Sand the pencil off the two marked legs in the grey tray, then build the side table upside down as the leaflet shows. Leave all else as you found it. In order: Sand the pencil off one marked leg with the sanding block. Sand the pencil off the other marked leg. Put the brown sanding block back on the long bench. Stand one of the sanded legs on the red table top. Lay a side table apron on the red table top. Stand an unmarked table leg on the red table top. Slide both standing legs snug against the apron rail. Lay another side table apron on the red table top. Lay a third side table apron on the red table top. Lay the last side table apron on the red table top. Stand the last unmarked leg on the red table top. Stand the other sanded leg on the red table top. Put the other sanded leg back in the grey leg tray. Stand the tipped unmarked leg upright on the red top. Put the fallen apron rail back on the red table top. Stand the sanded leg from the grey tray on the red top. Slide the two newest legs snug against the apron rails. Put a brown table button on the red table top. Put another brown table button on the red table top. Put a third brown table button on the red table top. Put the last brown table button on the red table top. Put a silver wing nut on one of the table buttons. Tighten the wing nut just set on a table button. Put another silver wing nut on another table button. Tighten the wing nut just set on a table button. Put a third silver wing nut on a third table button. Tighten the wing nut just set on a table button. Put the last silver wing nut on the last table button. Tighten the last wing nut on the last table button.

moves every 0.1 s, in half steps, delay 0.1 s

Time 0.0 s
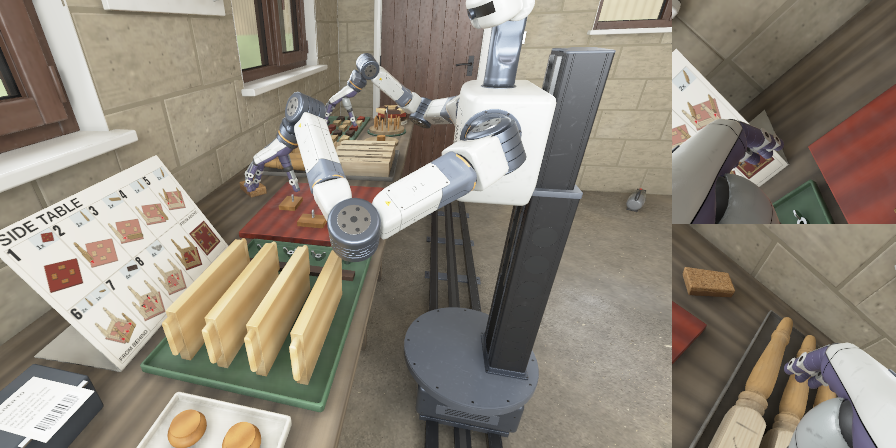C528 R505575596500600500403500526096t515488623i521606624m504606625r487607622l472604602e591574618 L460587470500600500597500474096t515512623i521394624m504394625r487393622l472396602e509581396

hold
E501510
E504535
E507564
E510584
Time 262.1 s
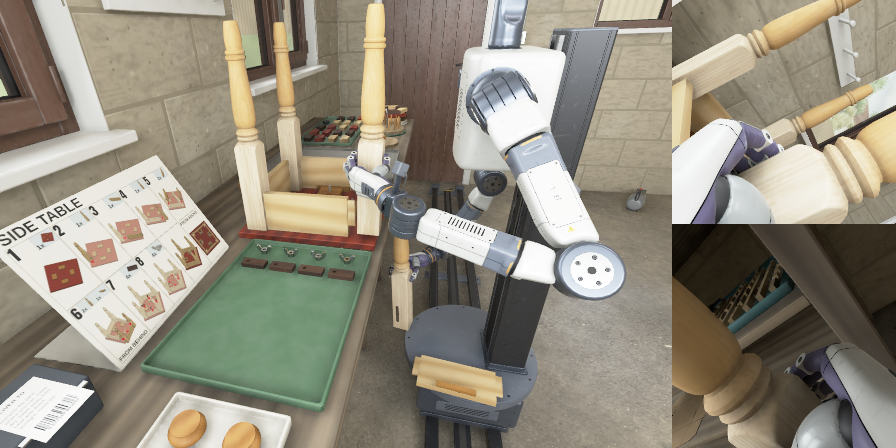C528 R558700518456525414412508547054t515511625i521580625m505581625r487581621l473581609e634616541 L522568466523474594597501476054t514490624i521421625m504420625r487420622l472409609e606593376

Rt502538490i499480496m500488497
L498504502500500498500
Rt502539490i499479496l500498500 L492514504e490500496
Rl501499500 L490520506498500498500e488502496
L494522504498502498500
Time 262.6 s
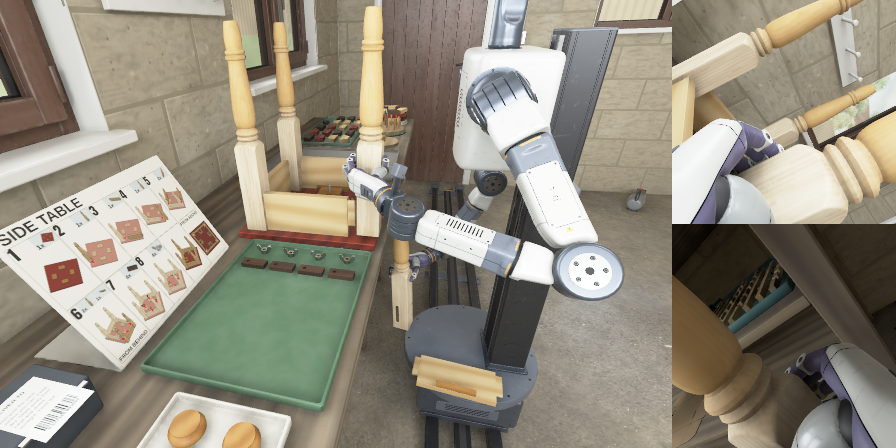C528 R558700518456525414412508547054t515512625i521580625m504581625r487581621l473581609e634616541 L522569466523474594597501476054t514490624i521421625m504420625r487420622l472409608e606593376

L500514502
L502506500
hold
Lt504462492
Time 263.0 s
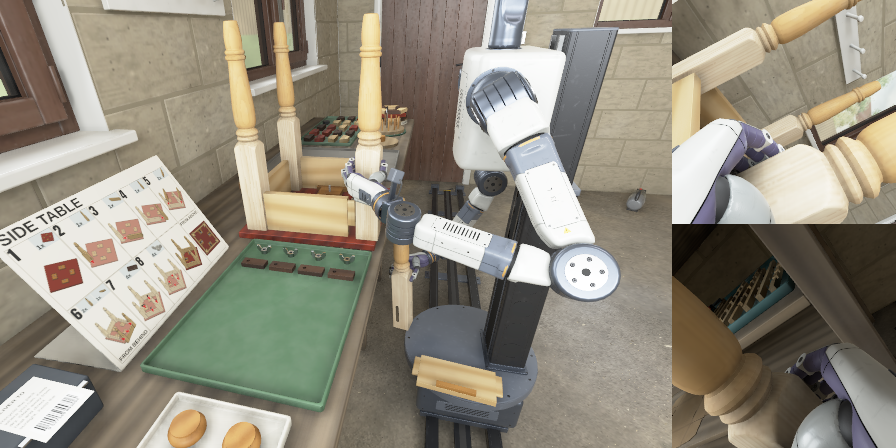C528 R558700518456525414412508547054t515512625i520580625m504581625r487581621l474581609e634616541 L521572466524475594597500475054t514490624i521421625m504420625r487420622l472408608e605594376

L500500500
L500498500
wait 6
Rt502538490l499498500
Lt504464492m500508499r500505500l500498499
L500500500t502482498i500509499m500504499r500502500l500499500
Lt500501500i500499500m500499500r500499500
Lt500502500i500498500m500498500r500498500l499498499
Lt500504500i500496500m500496500r500496500l500496499
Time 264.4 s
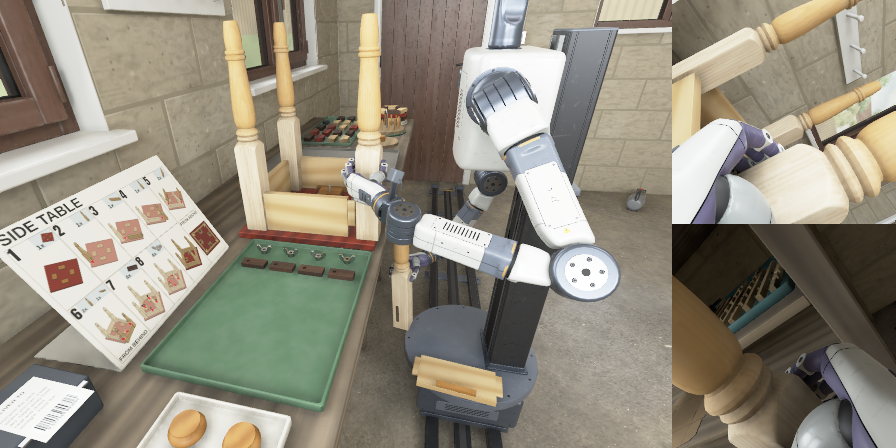C528 R558700518456525414412508547054t515512624i520580625m504581625r487581621l473581609e634616541 L521572466524475594597500475056t515491625i521420625m504420625r487420622l472408608e605594376

Lt500509499i500489500m500489500r500489500l500492496
Lm500491500r500491500l500496498
Lt500503500i500494500l500501500
Lm500499500l500503501
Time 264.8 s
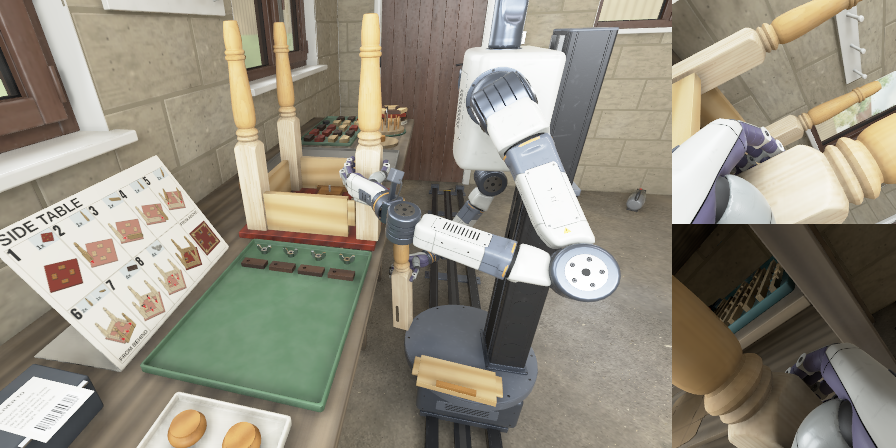C528 R558700518456525414412508547054t515512624i520580625m504581625r487581621l473581609e634616541 L521572466524475594597500475073t514499624i521411626m504411625r487411622l473404606e605594376

Lt501497500l500502501
Ll499500500
hold
hold
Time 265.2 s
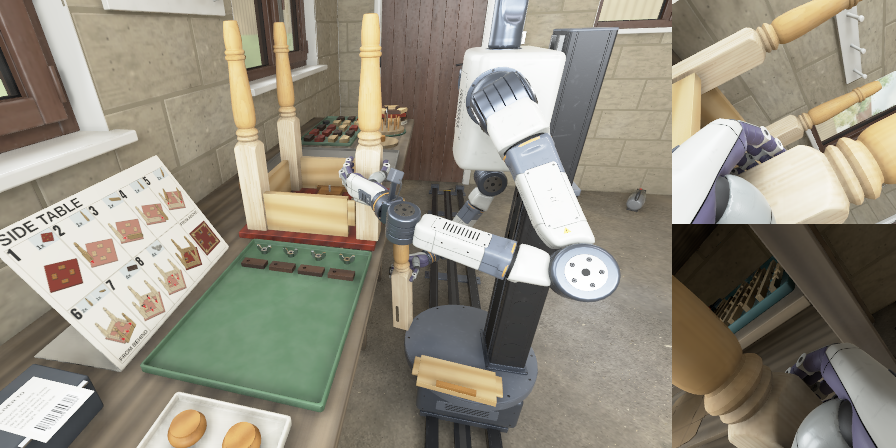C528 R558700518456525414412508547054t515512624i520580625m504581625r487581621l473581609e634616541 L521572466524475594597500475073t515497624i521410626m504410625r487409622l473408608e605594376

R504498500 L500500496
R518482504 L494508474
R532464514 L488516448t500492500i500505500m500506500r500506500l500507501
R540450542 L484524422494502504500t500486500i500511500m500512500r500512500l500515501
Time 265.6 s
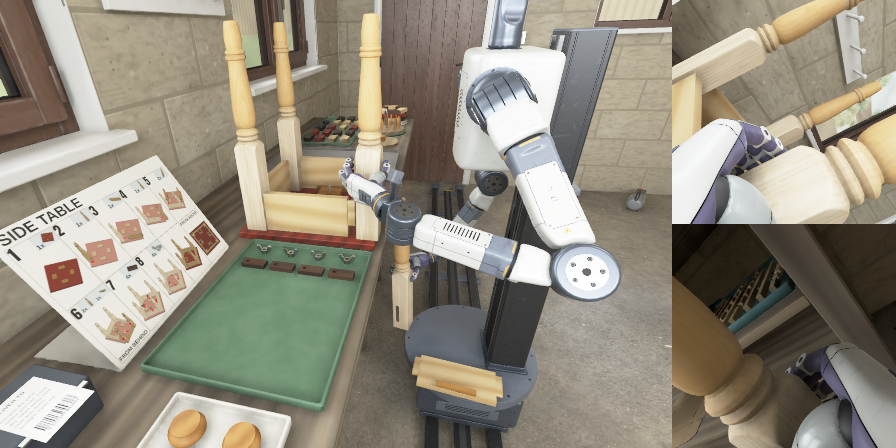C528 R559699518456525414412508547054t514512624i520580625m504581625r487581621l473581609e636615541 L521572465524475594597500475073t515497624i521410626m504410625r487409622l472408608e605594376

R534446572i501480497r500495500l501497500 L484524412486504508500t500486500i500511500m500512500r500512500l500514501
R532450592498498500500 L492522428476508512500t500501500i500511500m500512500r500512500l500505500e492466464
R530452592494492502500t504537491 L506518456470512514500t500498500i500502500m500501500r500505500l500501500e486458458
R528448576486484502500 L522520476468516516500t501484498i500508499m500503499r500504500l500502500e490458460
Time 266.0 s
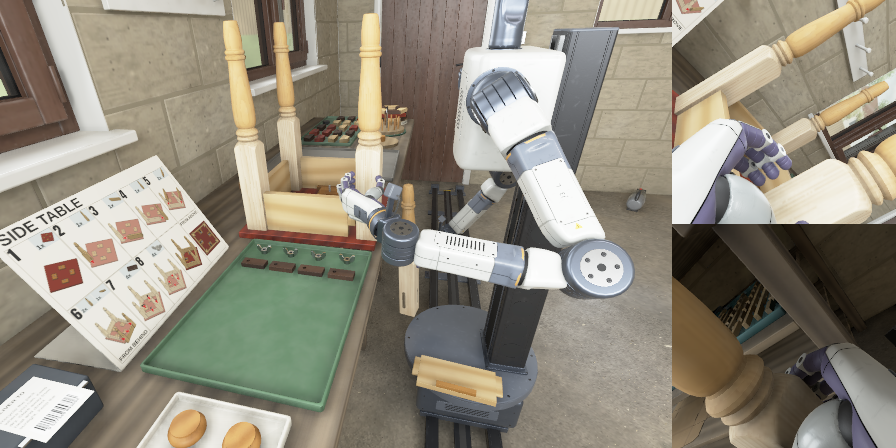C528 R566690530457525414412508547054t513512624i521580625m504581625r487581621l473581609e649610547 L518577450527484595596502473048t515485624i521421626m504423625r487422622l472422609e607590373

R528440562482478504500 L530526480466518518500t500496500i500505500m500503500r500502500l500504500
R526428550482478504500e524470576 L540534482468520518500t500497500l500503500
R528416546484482502500e536458570 L546540482470520518500t500494499i500504499
R528406544488486502500e546450562 L554548484470522518500t501478495i499510498m500504499
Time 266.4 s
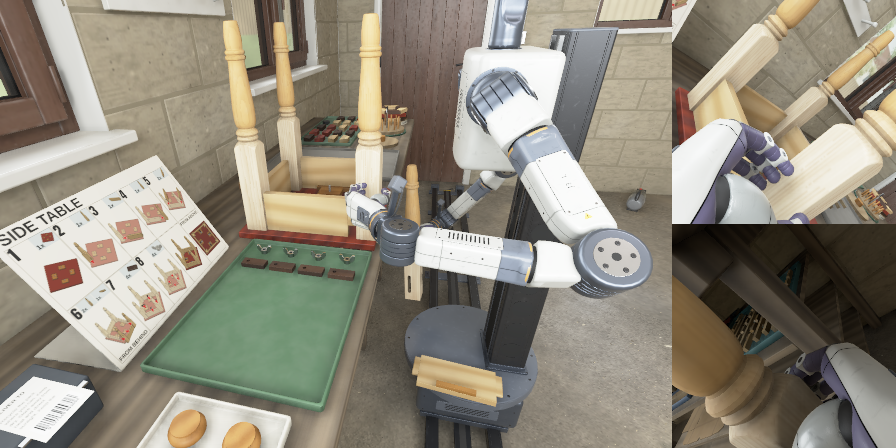C528 R572679542467516407407511535054t514511624i521580625m504581625r487581622l473581609e653605561 L524583446538508592592505462038t515480624i521428625m504427625r487426622l472425609e606583366

R526408538490490502500t505536492i500481497m500489498e548448548 L560554486470524518500t500497500i500502500m500501500
R520426530 L564562486472526518500t499507502i500496501
R514448522496498500500 L564570486474528518500
R508472512 L564578486476530518500
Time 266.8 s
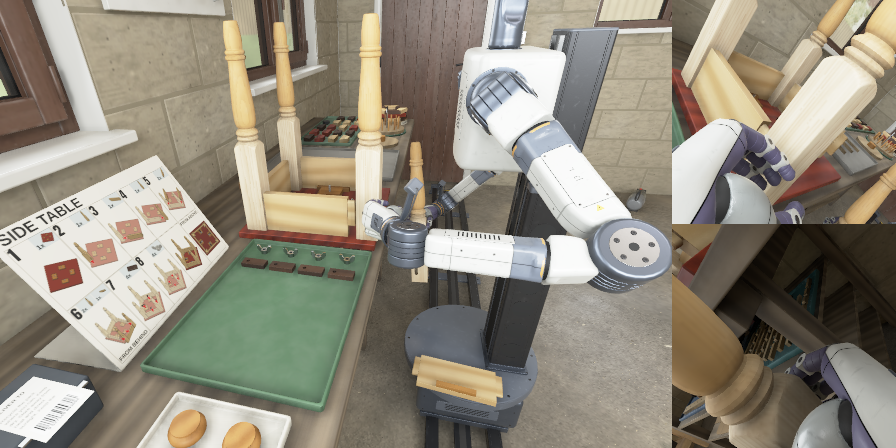C528 R577662550474510404404512527054t515511624i521580625m504581625r487581622l473580609e662596571 L535594442549530582585506447027t515472623i521431625m504429625r487427622l472425609e609578364

L564582488478530518500m500499500e506486494
R500496500 L562588488480532520500
L558594488482532520500
L554598486484532520500
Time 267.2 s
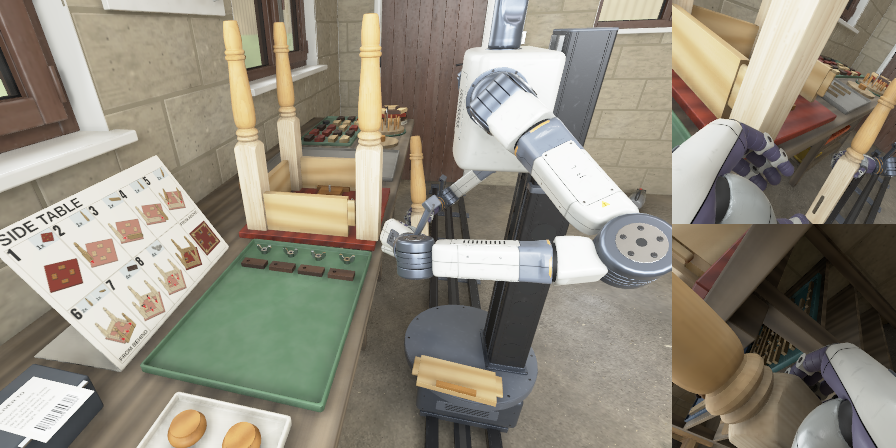C528 R578659551474509404404512527054t515511625i521580625m504581625r487581622l473580609e664593572 L548610439559548565571507430036t515478625i521428625m504428625r487427622l472425609e611575363

L550602486484532520500
L546606488488534522500
L540610488490534524500
L536610488492534524500
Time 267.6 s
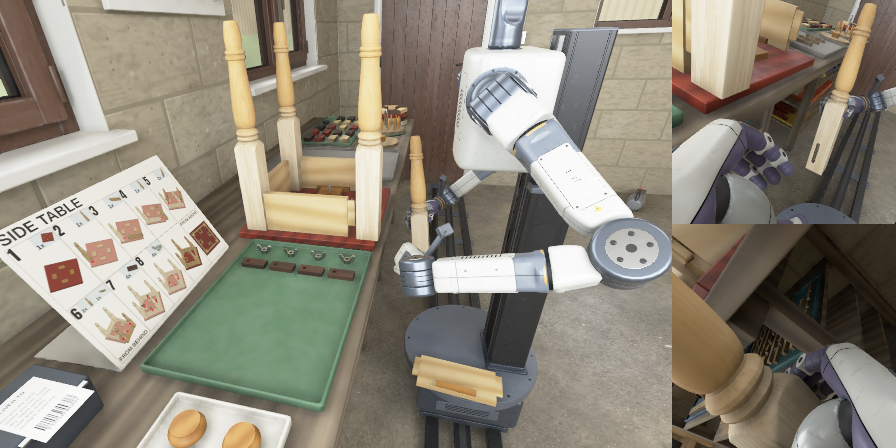C528 R578659551474509404404512527054t515511625i521580625m504581625r487581622l473580609e664594572 L558631436563562546553508416036t515478625i521428625m504427625r487427622l472425609e610578364

L532610488492532524500
L528612490496532526500
L526612490498532526500
L526612490500532528500
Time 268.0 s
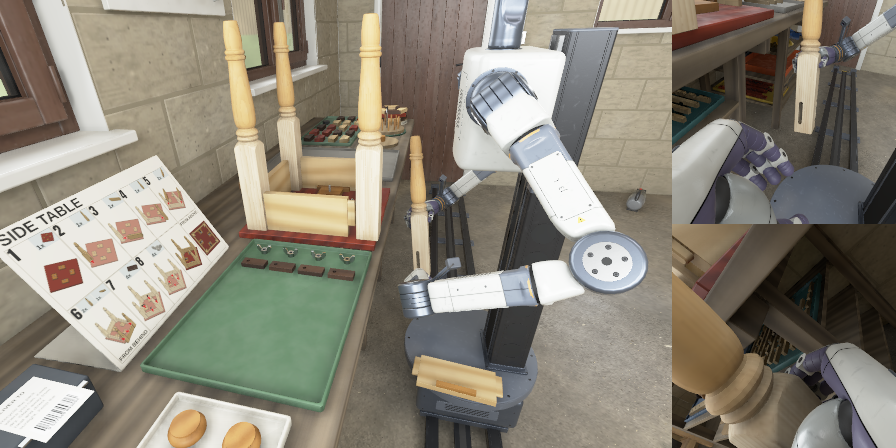C528 R578659551474509404404512527054t515511625i521580625m504581625r487581622l473580609e664594572 L565653434561574530532511406036t515478625i521428625m504427625r487427622l472425609e607585368

L526610492500530528500
L528608496502530530500
L530606498504530530500
L536604498506528530500
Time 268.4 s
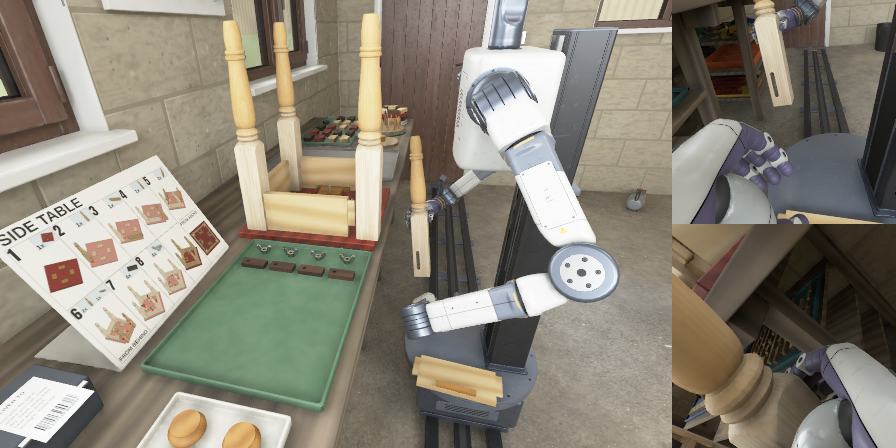C528 R578659551474509404404512527054t515511625i521580625m504581625r487581622l473580609e664594572 L569675432551584518510515402036t515478625i521428625m504427625r487427622l472425609e604592374

L540600500508526530500
L550600504508526532500
L556596508510524534500
L566594510510524534500
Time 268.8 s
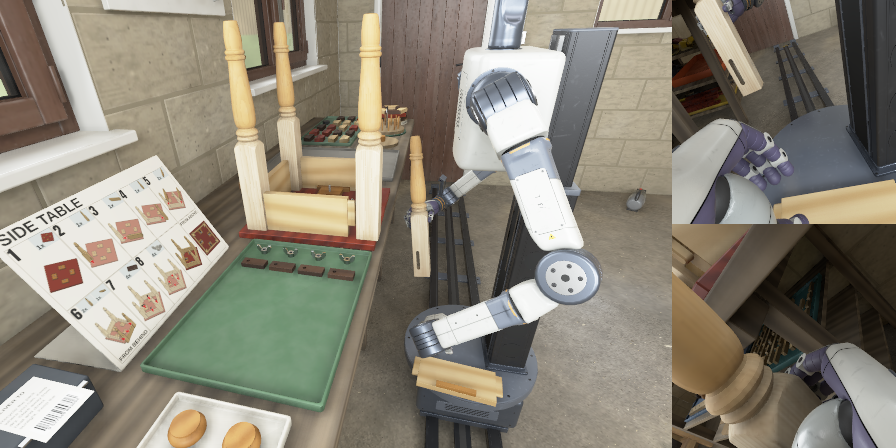C528 R578659551474509404404512527054t515511625i521580625m504581625r487581622l473580609e664594572 L577695432537592514488520403036t515478625i521428625m504427625r487427622l472425609e605599382

L568586512510522532500
L558568510508518524500
L542546508506512518500
L522524504504506510500
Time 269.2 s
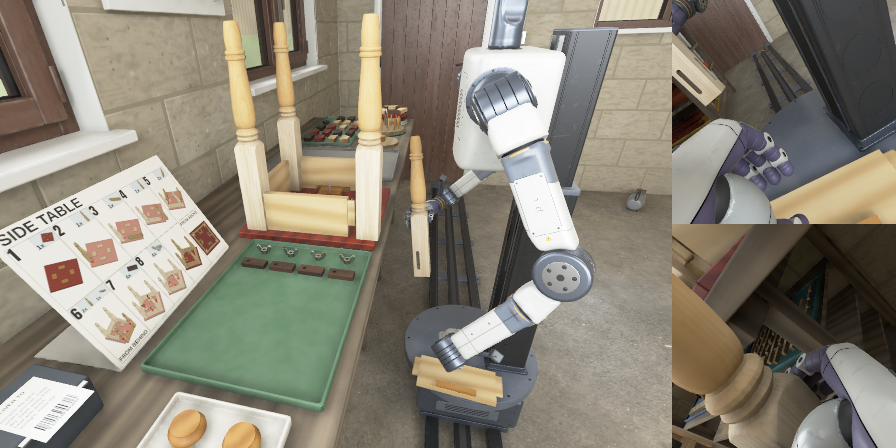C528 R578659551474509404404512527054t515511625i521580625m504581625r487581622l473580609e664594572 L588712434520597517470522407036t515478625i521428625m504427625r487427622l472425609e609604390

Rt503536491r500495499l500497500
hold
hold
Rt503537491
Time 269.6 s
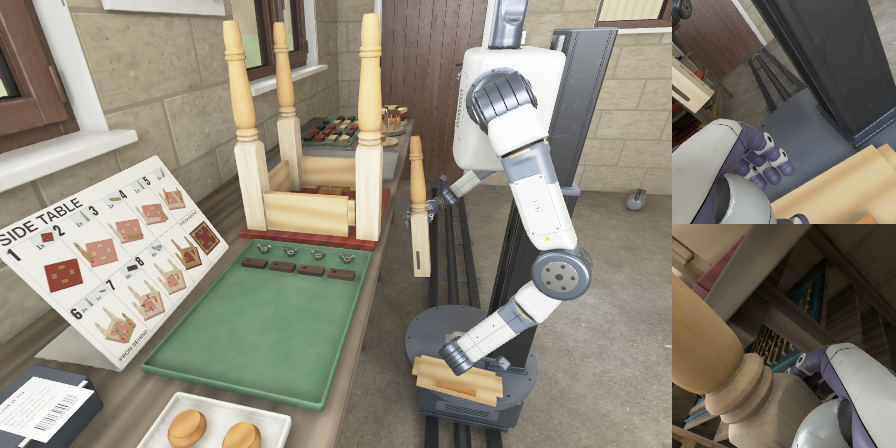C528 R578659551474509404404512527054t515511624i520580625m504581625r487580621l473580609e664594572 L591715435516597518467522408036t515478625i521428625m504427625r487427622l472425609e610604392

L500500500
Re498512474
Re498524442
Re494538412
Re493546390
Re479564346
R502500498500500498500e467560356
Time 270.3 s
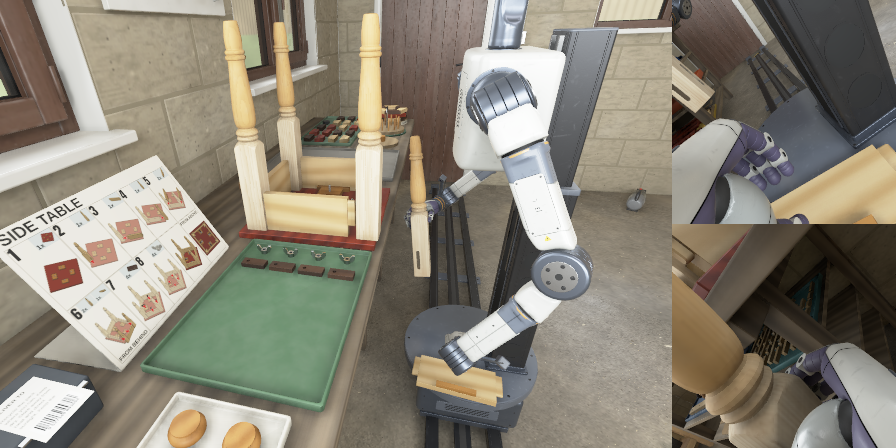C528 R577658552475509404404511526054t515511624i520580625m504580625r487580621l472580609e664596567 L591715435516597518467522408036t515478625i521428625m504427625r487427622l472425609e609604392

Re456548392
Re447546396
Re446534422
R500498498e450526440
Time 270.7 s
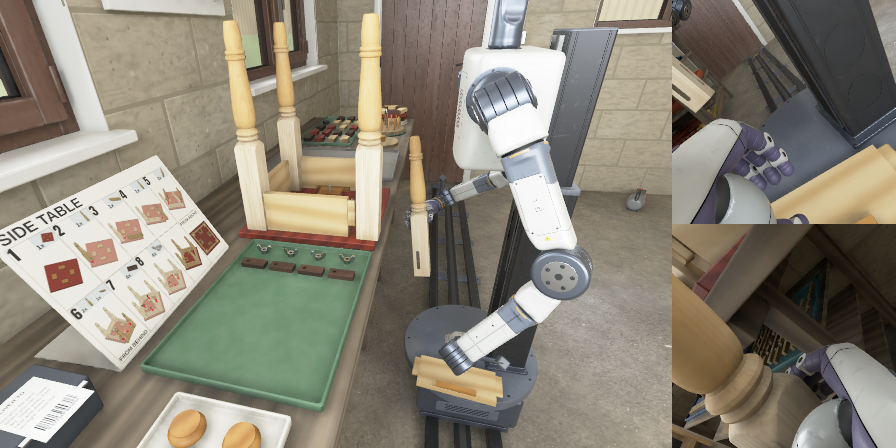C528 R578659552475509404404512526054t515511624i520580625m504581625r487581621l473580609e657605544 L591715435516597518467522408036t515478625i521428625m504427625r487427622l472425609e609604393

Re470516466
hold
hold
Rt502536492m501489498l500497501
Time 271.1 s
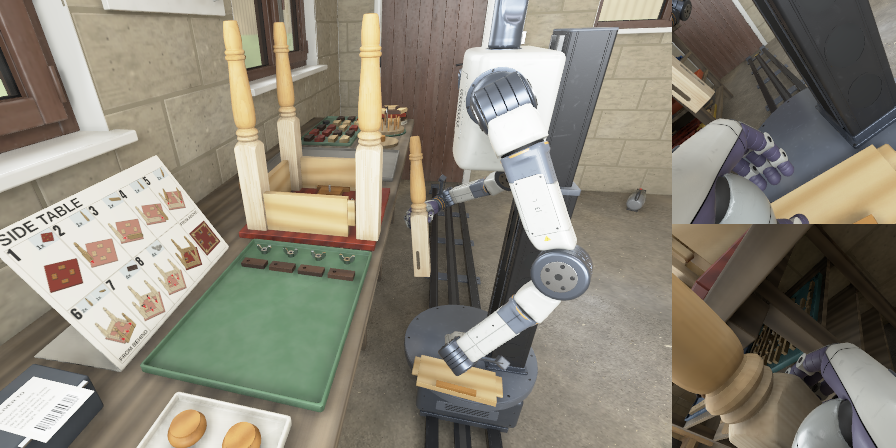C528 R578659551475509404404512526054t515511624i520580625m504581625r487581621l473580609e650609536 L591715435516597518467522408036t515478625i521428625m504427625r487427622l472425609e609604393

hold
R502492502
R508470512498500500500l501498500e522488510
R512442524t503537491l501499500e534482514
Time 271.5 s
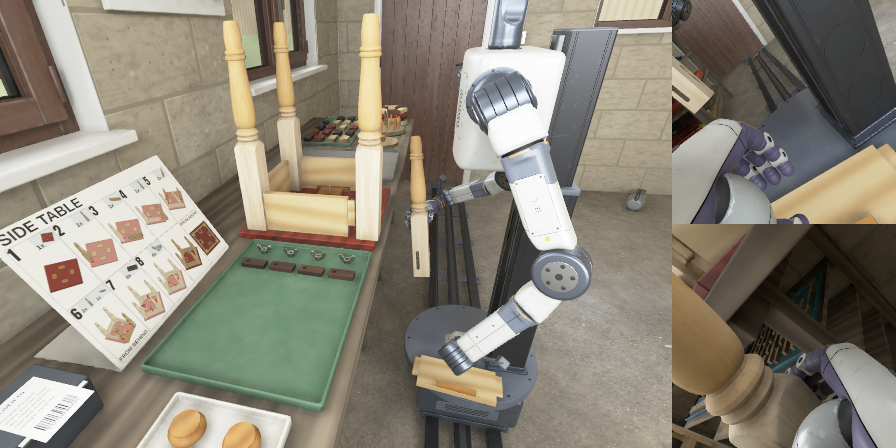C528 R578659551475509404404512526054t514511624i520580625m504581625r487581621l472580610e651609536 L591715435516597518467522408036t515478625i521428625m504427625r487427622l472425609e609604392

R518416534498498500500
R518400540
R518392542496500502500
R516390544
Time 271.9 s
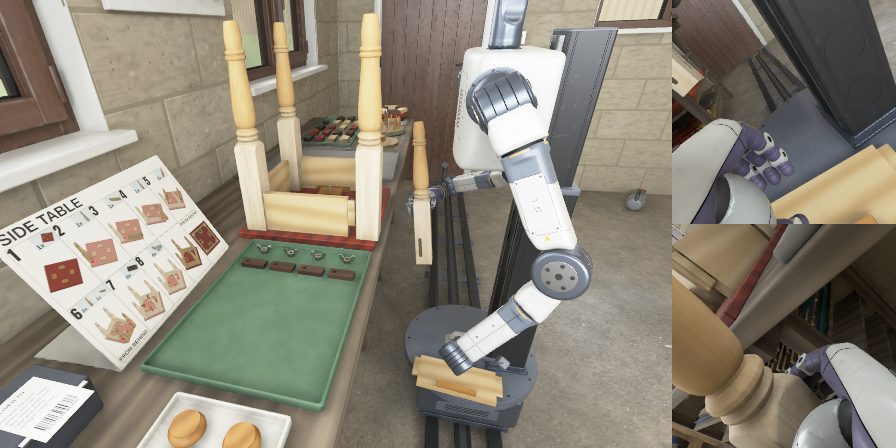C528 R581645557476508403404513525054t514511624i520580625m504581625r487581621l473581609e658605538 L591715435516597518467522408036t515478625i521428625m504427625r487427622l472425609e609604393

R514390544498502500500
R512388544500502500500
R508390544500504500500
R506390546500504502500
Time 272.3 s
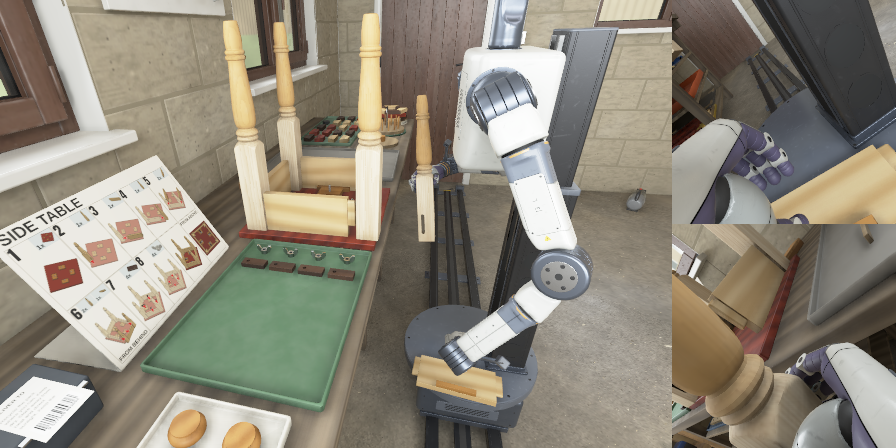C528 R583624566475507404404512526054t514511624i520580625m504581625r487581621l473581609e665600542 L591715435516597518467522408036t515478625i521428625m504427625r487427622l472425609e609604393

R502392546500506502500
R498392546500506500500
R492388546500508500500
R488390546502508500500
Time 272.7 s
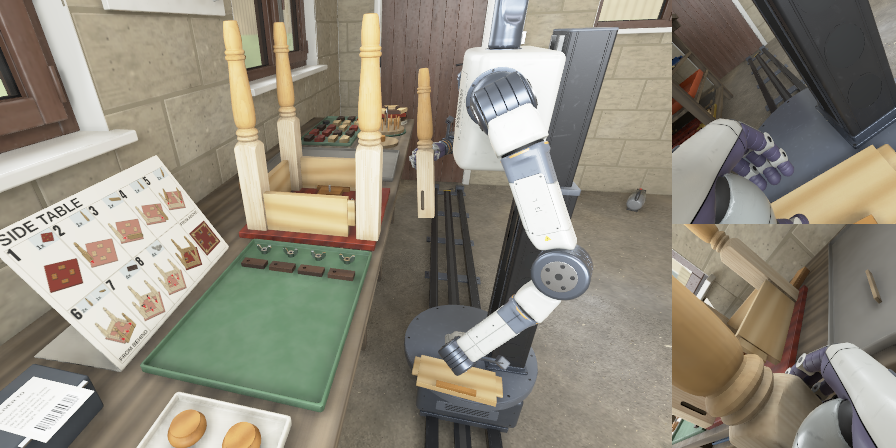C528 R584603575471508405405512530054t514511624i520580625m504581625r487581621l473581609e669596548 L591715435516597518467522408036t515478625i521428625m504427625r487427622l472425609e609604393

R482392546502508502500
R478394548502510500500
R468396548502512500500
R460400548504512500500
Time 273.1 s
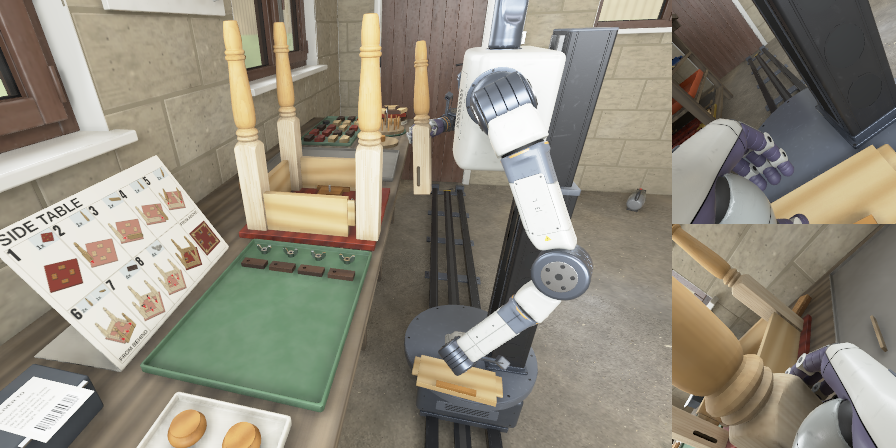C528 R581582584466510406407511535054t514511624i520580625m504581625r487581621l473581609e670593558 L591715435516597518467522408036t515478625i521428625m504427625r487427622l472425609e609604393

R448406548506512502500
R438412548506514502500
R428422546506516500500t505537491l499498500
R418434542506518500500
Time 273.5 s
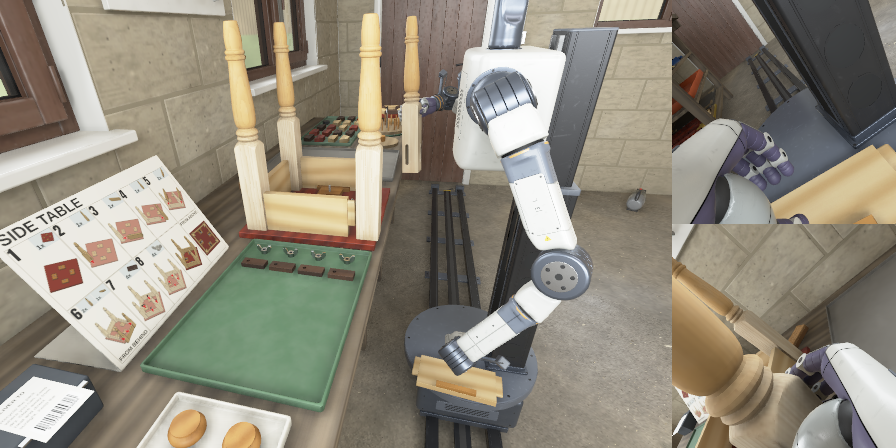C528 R571565593459513410410510543054t514511624i520580625m504581625r487581621l473581609e667590573 L591715435516597518467522408036t515478625i521428625m504427625r487427622l472425609e609604393

R406448538508518500500
R398464531508518500500
R390478525508518500500
R388492521508518500500e460464570
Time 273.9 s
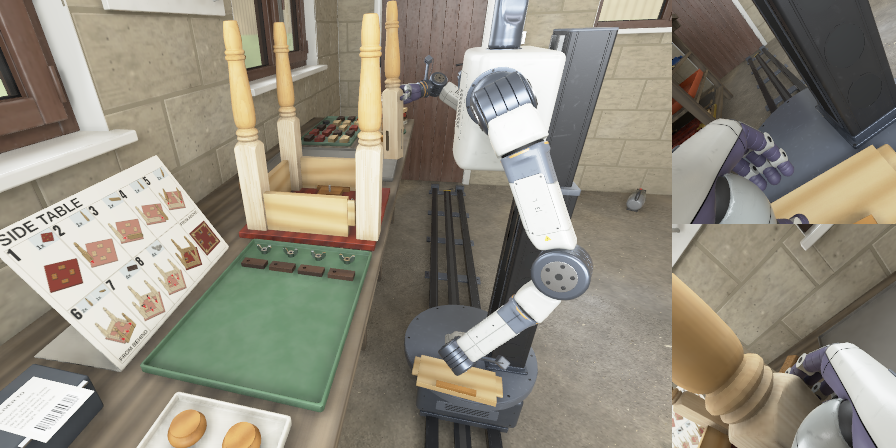C528 R553554601449518416415508553054t515511625i520580625m504581625r487581621l472580609e659585590 L591715435516597518467522408036t515478625i521428625m504427625r487427622l472425609e609604393

R386504517510518500500e458460568
R388514513508516500500e456458564
R388524509508516500500e452456562
R390532507508516500500l501498500e450450560
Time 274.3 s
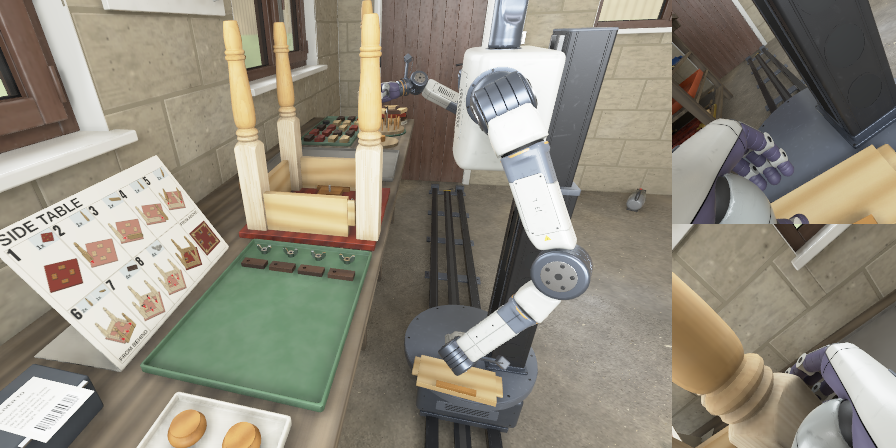C528 R531554605441522422421504561054t515511625i520580625m504581625r487581621l472580609e651578603 L591715435516597518467522408036t515478625i521428625m504427625r487427622l472425609e609604393

R392536505508514500500e446442562
R402534504508514500500e444436558
R424528502506510500500e452438548
R450518502504508500500
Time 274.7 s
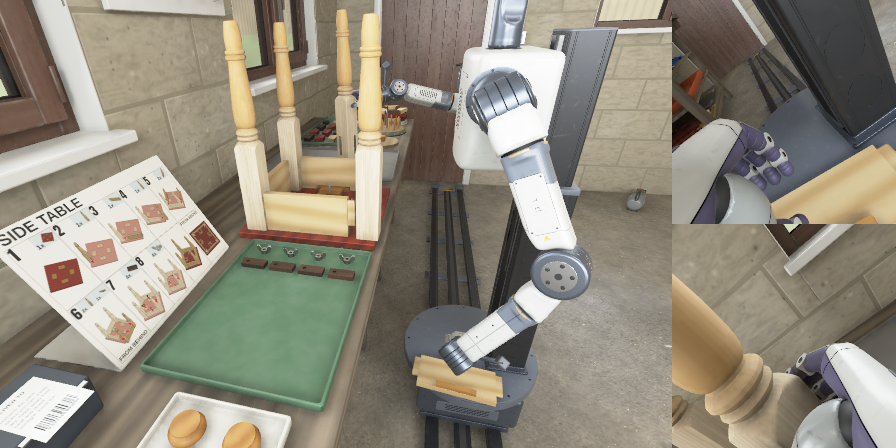C528 R510561606434525429427502568054t515511625i520580625m504581625r487581621l473580609e640568615 L591715435516597518467522408036t515478625i521428625m504427625r487427622l472425609e609604393

R476508502
hold
hold
hold
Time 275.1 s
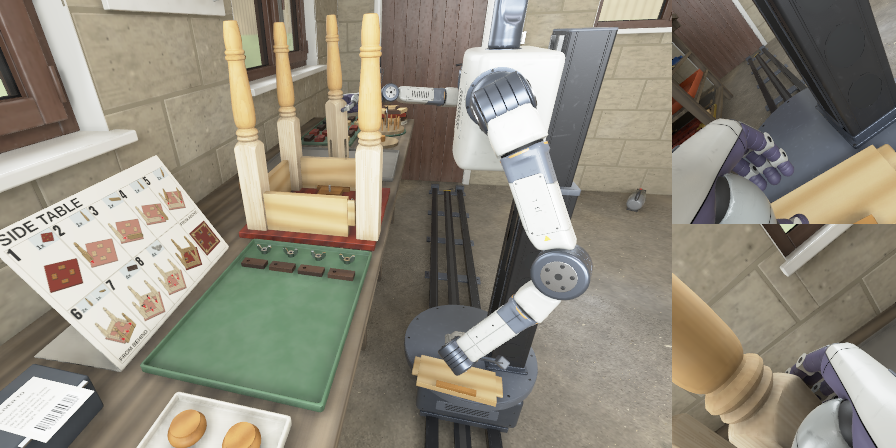C528 R503564606432526431429500570054t515511625i520580625m504580625r487580621l473580609e635561619 L591715435516597518467522408036t515478625i521428625m504427625r487427622l472425609e609604393

R500518500502500502500
R498536500502498504500
R498540502500498504500
R498528502t502537491l500498500
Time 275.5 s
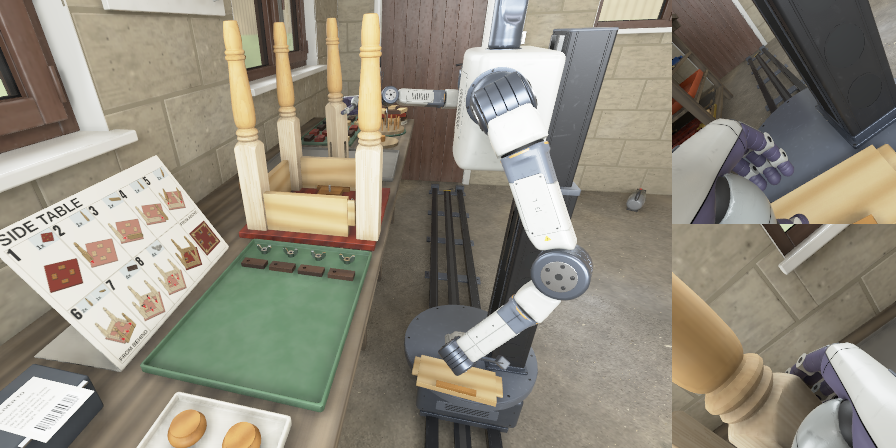C528 R503567606432526431429499570054t515511625i520580625m504580625r487580621l473580609e635563618 L591715435516597518467522408036t515478625i521428625m504427625r487427622l472425609e609604392

R500520500
R502514498
R502508498
hold
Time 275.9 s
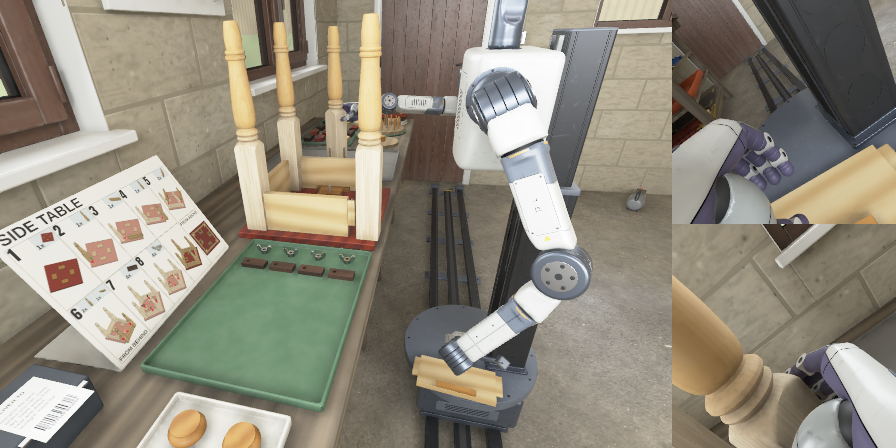C528 R502572607432525431429499570054t514511624i520580625m504580625r487580621l473580609e635568616 L591715435516597518467522408036t515478625i521428625m504427625r487427622l472425609e609604393

hold
R500502498
hold
R500498500500500500500
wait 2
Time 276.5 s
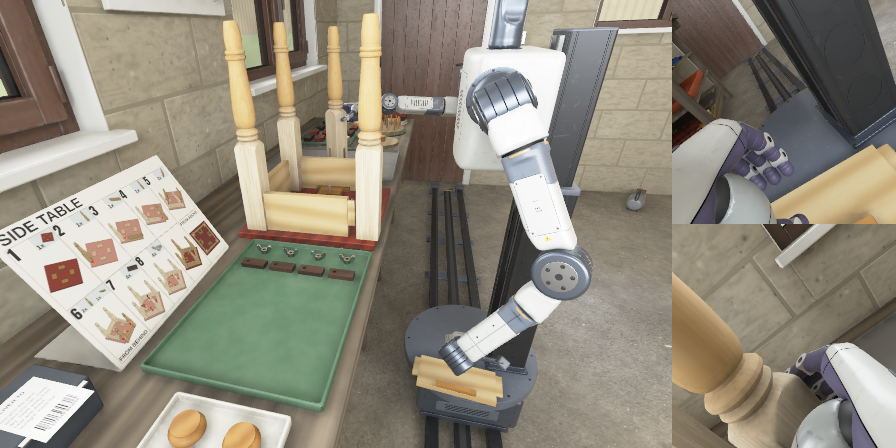C528 R502572607432525431429498570054t515511625i521580625m504580625r487580621l473580609e635569616 L591715435516597518467522408036t515478625i521428625m504427625r487427622l472425609e609604393

hold
R500500500t501523497i500488499m500493499r500497500
Rt500504500i500498500m500499500r500499500l500499500
Rt500498500i500502500m500502500r500502500l500502500
Rt500497500i500504500m500504500r500504500l500504500
Rt500492499i500508500m500508500r500509500l500509500
Rt500489499i500512500m500511500r500510500l500510499
Rt500493500i500507500m500507500
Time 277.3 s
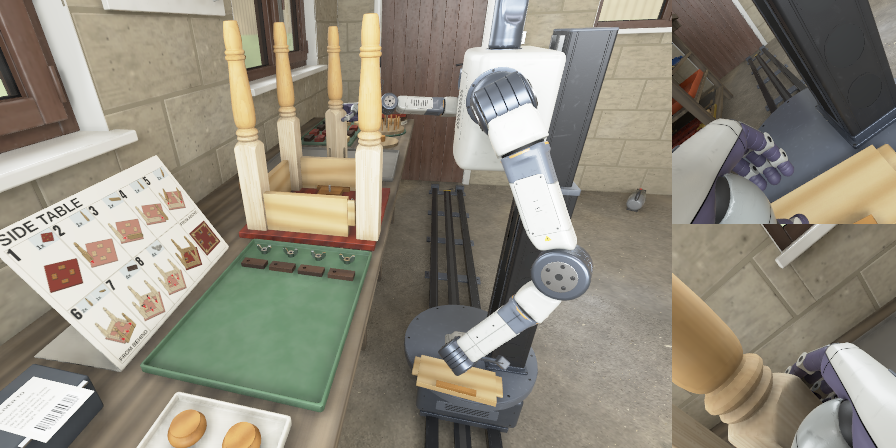C528 R502572607432525431429498570063t515507625i521585626m504585626r487585621l473585609e635569616 L591715435516597518467522408036t515478625i521428625m504427625r487427622l472425609e609604393

Rt500499501r501503500
hold
Rt500502500
hold
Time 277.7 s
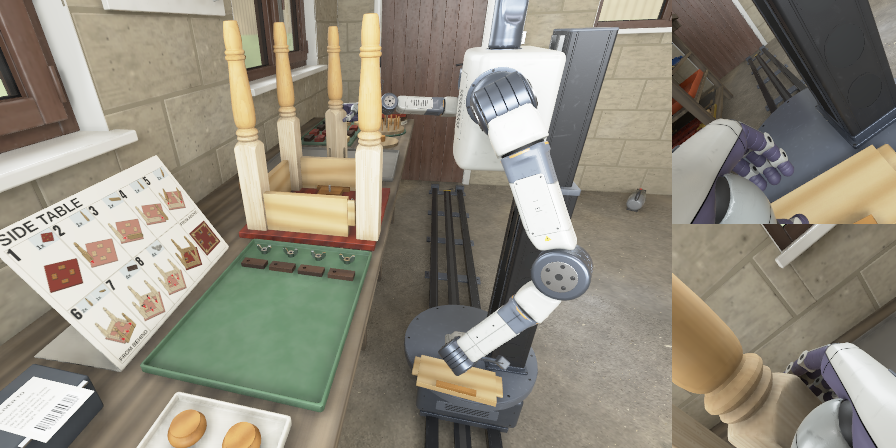C528 R502572607432525431429498570076t515501625i521592626m504592626r488592621l473591608e635569616 L591715435516597518467522408036t515478625i521428625m504427625r487427622l472425609e609604393

hold
hold
R520494520
R540488540500498500500t500506500i500496500m500494500r500493500l499494501
R560484556492496500500t500512500i500489500m500488500r500487500l499485501
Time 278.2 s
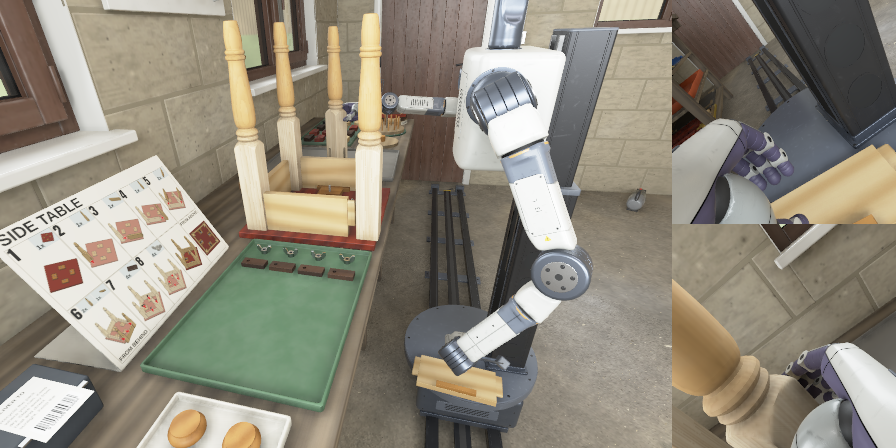C528 R504572609432525431429498570075t515502624i521592626m504592626r488591621l473591608e635569616 L591715435516597518467522408036t515478625i521428625m504427625r487427622l472425609e609604393

R566482558484492500500t500512500m500488500r500488500
R556488540474486502500t500511500i500490500m500488500r500490500l500495500
R540496518468482502500t500503500i500496500m500495500r500495500l500498500
R532504496464478502500t500503500i500495500m500496500r500496500
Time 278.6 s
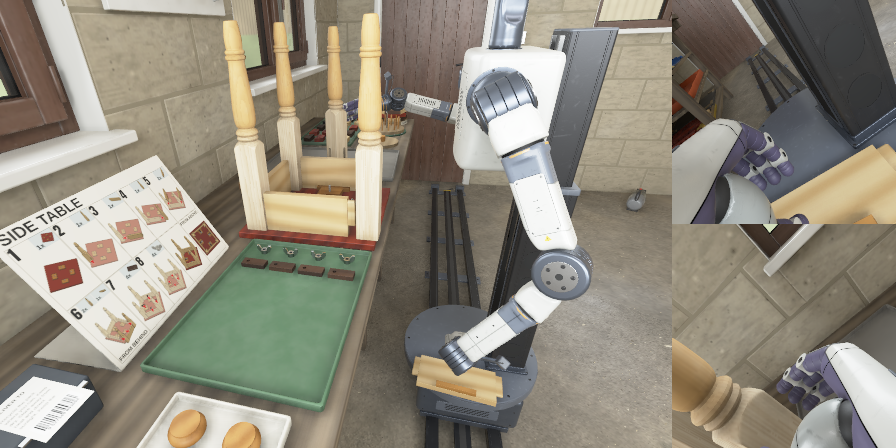C528 R516569618437516424424506565049t515515624i521580626m504577626r488577621l472578609e640578609 L591715435516597518467522408036t515478625i521428625m504427625r487427622l472425609e609604393

R532508486464478500500t500503500i500495500
R540512476464476498500t499500500i500499500r500499500
R544514468466476498500t500507499i500496499m500497499
R550520458466474498500t500501500i500499500m500499500
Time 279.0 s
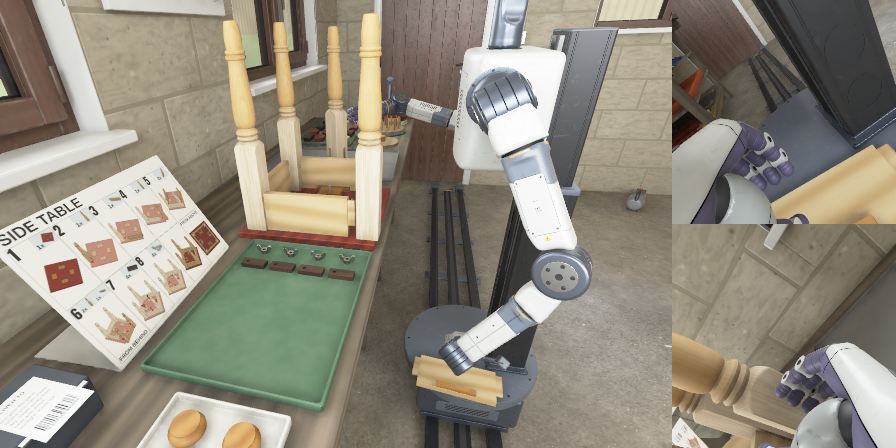C528 R523570614449497414416520550044t515517625i521576626m504575626r488575621l472577609e639584605 L591715435516597518467522408036t515478625i521428625m504427625r487427622l472425609e609604393

R556522450466472498500t500506499i500495499m500498499e524518472
R562528440468472496500t500499500i500501500m500501500
R566532430470470494500i500501500
R570540422472470494500
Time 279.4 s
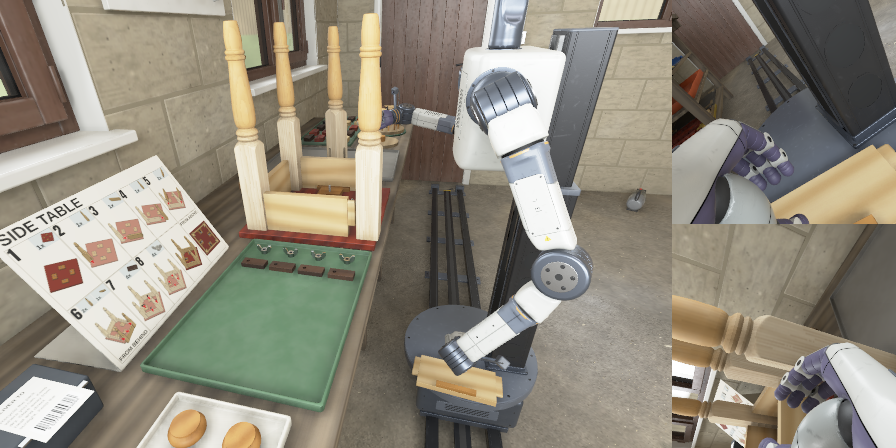C528 R535574604464478409409531528038t515521624i521573625m504573625r488575621l472577609e644588599 L591715435516597518467522408036t515478625i521428625m504427625r487427622l472425609e609604393

R572542416474470494500
R572546414478470494500
R570548412482472492500e544502458
R570554412484472492500e544496460
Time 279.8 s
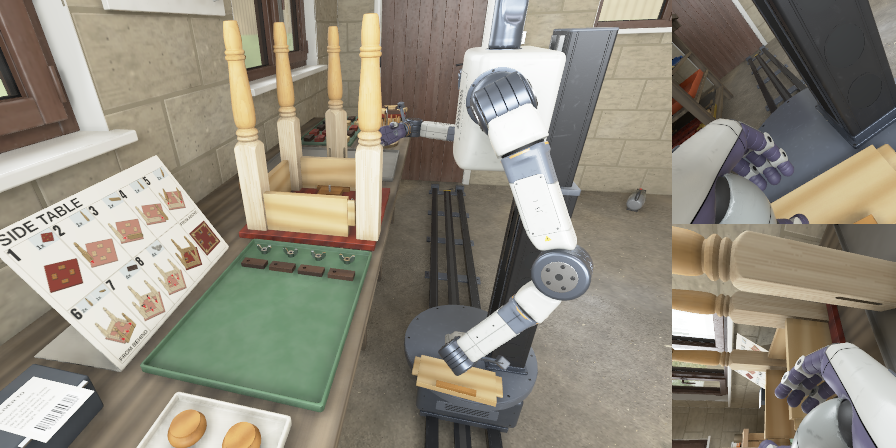C528 R550581588481464409408538504040t515519624i521574625m504574625r488575621l472577609e652591589 L591715435516597518467522408036t515478625i521428625m504427625r487427622l472425609e609604392

R568556414486474490500
R566560414488476490500
R562564416490478490500
R560568418494478488500
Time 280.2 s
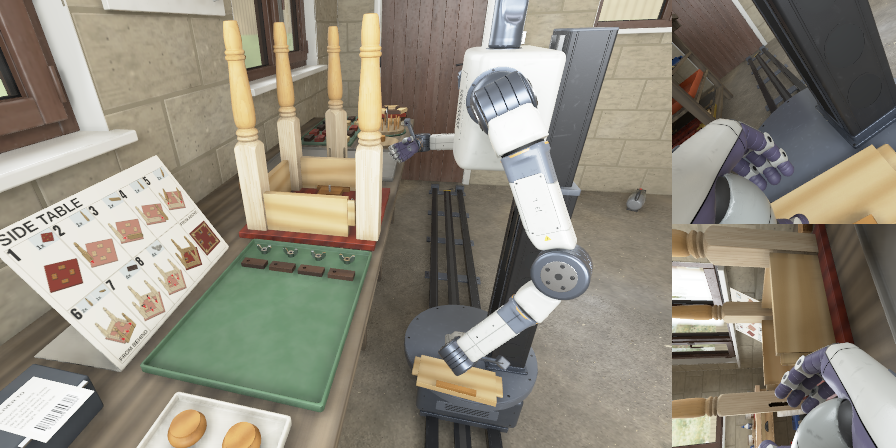C528 R563592571493456411411544485040t515519624i521574625m504574625r488575621l472577609e661591581 L591715434516597518467522408036t515478625i521428625m504427625r487427622l472425609e609604393

R556572420496478486500
R554576422498480484500
R552582422498482484500
R546588424502484482500
